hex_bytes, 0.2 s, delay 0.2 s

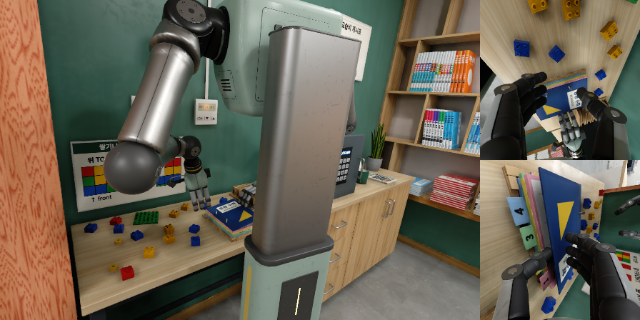R 58 469 987, -65 59 -48, -48 -81 -34, 20, tips 0 -21 144, 23 17 147, 0 17 147, -23 17 147. L -124 394 849, 12 94 33, -37 -27 89, 48, tips 0 37 145, 23 -29 147, 0 -29 147, -23 -29 147. Base. Camera 534, 2 26 97, 100 -7 0

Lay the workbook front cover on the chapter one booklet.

7FF7FF7778148137EBD628008157FE800800800800800800800800800800800800800800800B2B80080880D8007DE80C8007DE80C8007DE80C800800800
